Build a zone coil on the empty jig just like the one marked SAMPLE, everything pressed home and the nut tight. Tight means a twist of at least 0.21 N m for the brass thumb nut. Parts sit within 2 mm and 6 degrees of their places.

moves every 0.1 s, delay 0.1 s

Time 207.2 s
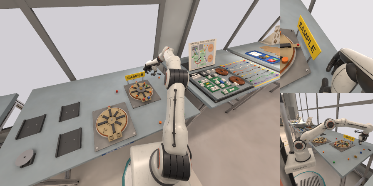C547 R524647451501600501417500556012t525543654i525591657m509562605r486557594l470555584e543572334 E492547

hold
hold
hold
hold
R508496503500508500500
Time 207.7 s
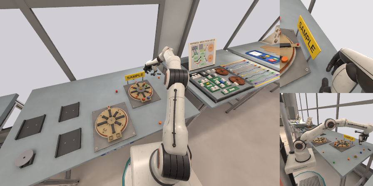C547 R524647451500600501417500556012t525543654i525591657m509562605r486557594l470555584e542572334 E492547

R516494507500518500500
R526493511500529500500
R531496514501536500500
R532498515501536499500
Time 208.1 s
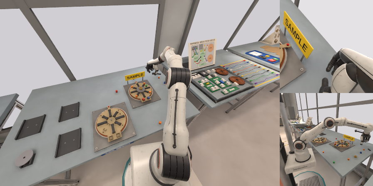C547 R532646455500600500439500579012t525543654i525591657m509562605r486557594l470555584e543566330 E492547

R529500513501533499500
R527503513502531499500
R526506512502530498500
R524507512501529498500
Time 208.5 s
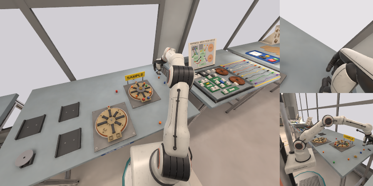C547 R545647461499600500484500599012t525543654i525591657m509562605r486557594l470555584e543565328 E492547

R521508511501525498500
R517507508501519498500
R510505504501511498500
R503501501501504498500
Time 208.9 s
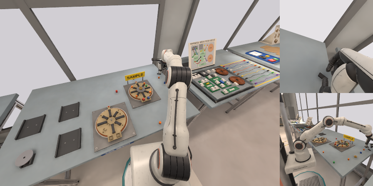C547 R553651465499600500518500598012t525543654i525591657m509562605r486557594l470555584e542567331 E492547

hold
hold
R499506499500500499500
R499512500499500499500
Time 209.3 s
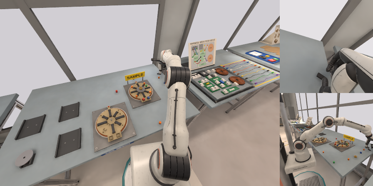C547 R553651466500600501520499598012t525543654i525591657m509562605r486557594l470555584e541567330 E492547

R499515500
R499511499
R500508498
R500504499
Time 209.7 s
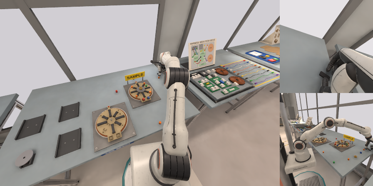C547 R553657466501600500520500598012t525543654i525591657m509562605r486557594l470555584e541569332 E492547

R500502499
hold
hold
Rt499507500i500496500
R500500499t500507500
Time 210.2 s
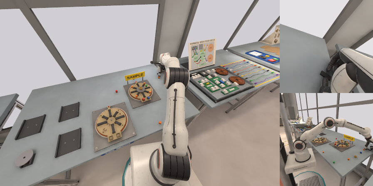C547 R553657466501600500520499598011t525543654i525590656m509562605r486557594l470555584e541569332 E492547

Ri500496501
Ri500496501
Rt500501500i500496501
Rt500502500i501495500
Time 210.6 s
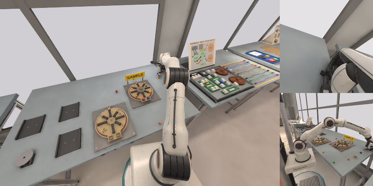C547 R553657466501600500520499598002t525550654i525584656m509562605r486557594l470555584e541569332 E492547

Rt500503500i500499500
Rt500501499i500498499
Rt501505497i501494497m500500496r500501497l500501497
Rt501509495i502490495m500499495r500500496l501500496
Rt501510495i502490495m500500495r500500496l501501496
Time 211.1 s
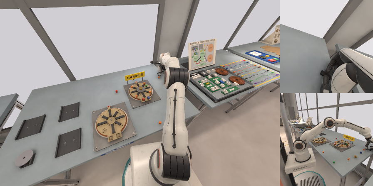C547 R553657466501600500520500598000t525551654i526582656m509562603r486557592l470556582e541569332 E492547

R500498499t501511495i502489495m500500495r500500496l501501496
R499494498500501499500m500500496r499500496
R495486493500502499500m500500496r499501496l500501497
R489478484500504500500m500500496r500501496l500501497
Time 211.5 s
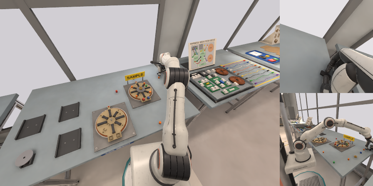C547 R553656465502600500521500598000t525551654i526582656m509562597r486557587l470557578e540567331 E492547

R479475470500509500500m500500496r500501496l500501497
R470477457500514500500m500500496r500501496l500501497
R465480450499516499500
R465483449498516499500m500501497r499502498l500501498
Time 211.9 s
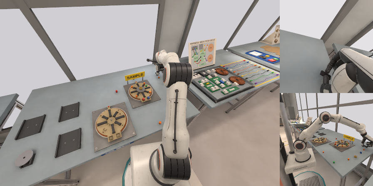C547 R543647451501600501536499593000t525551654i526582656m509562591r486558582l469559574e533552316 E492547

R463484448498517499500
R464485447498517500500m500502499r500502498
R464486447498517500500
R464486448498517500500
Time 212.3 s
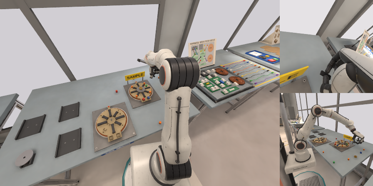C547 R528640429500600502558498581000t525551654i526582656m509564589r486560580l469560572e527541300 E492547

R463487448497516500500
R463489447497517500500
R464491447497517500500
R464493447497517500500
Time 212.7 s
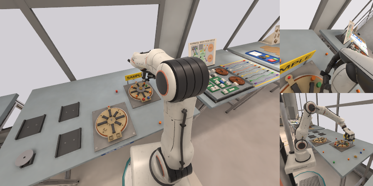C547 R512635407500600502577499564000t525551654i526582656m509564589r486561579l469560572e523537288 E492547

R463496446497517500500
R462499445497517500500
R463501446497517500500
R463501446497517501500
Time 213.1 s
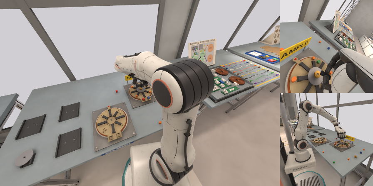C547 R496634383501600501591499542000t525551654i526582656m509564589r486561579l469560572e520535281 E492547

R463502446498517501500
R463503446498518501500
R463504446497518501500
R463504447497517501500
